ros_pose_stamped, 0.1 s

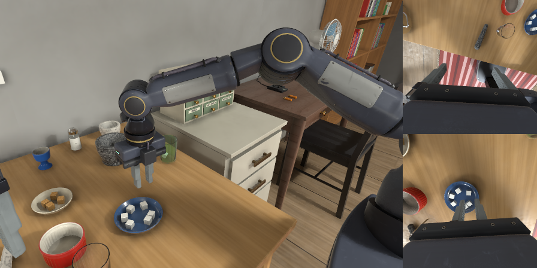R 632 16 101, 3 -1 -100, -28 -96 0, 22. L 461 400 320, 0 0 -100, 0 -100 0, 110. Base. Camera 232 383 529, 47 -74 -48, -83 -55 4
right_pose: {position: {x: 0.6324, y: 0.0163, z: 0.1009}, orientation: {x: 0.990, y: -0.142, z: 0.014, w: 0.004}}
right_gripper: {position: 0.0221}
left_pose: {position: {x: 0.4613, y: 0.3998, z: 0.3199}, orientation: {x: -1.000, y: 0.000, z: 0.001, w: 0.000}}
left_gripper: {position: 0.1100}
base: {forward: 0.0000, left: 0.0000, turn_left: 0.000}

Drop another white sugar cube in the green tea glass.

right_pose: {position: {x: 0.6294, y: 0.0215, z: 0.0772}, orientation: {x: 0.986, y: -0.169, z: 0.006, w: 0.003}}
left_pose: {position: {x: 0.4613, y: 0.3994, z: 0.3201}, orientation: {x: -1.000, y: 0.000, z: 0.001, w: 0.000}}
